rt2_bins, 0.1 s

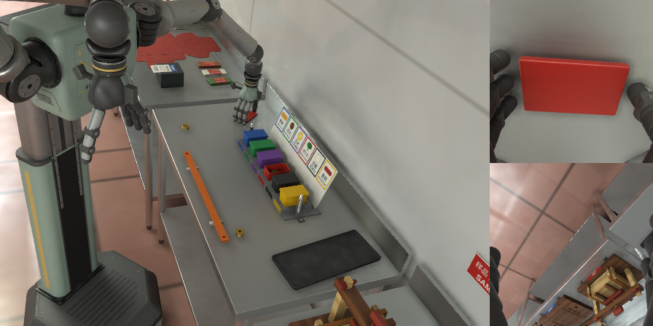R 455 -309 549, 0 0 -100, 0 100 0, 126, tips 0 -75 145, 23 74 147, 0 74 147, -23 74 147. L 213 781 19, 0 0 -100, 5 100 0, 102, tips 0 61 145, 23 -59 147, 0 -59 147, -23 -59 147. Base. Camera 1033 -917 1101, -35 74 -58, 86 49 11

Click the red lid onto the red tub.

0 128 128 128 128 128 128 0 128 128 128 128 128 128 128 128 128 128 128 128 128 128 128 128 128 128 51 128 125 128 128 130 128 128 128 128 128 129 128 128 128 128
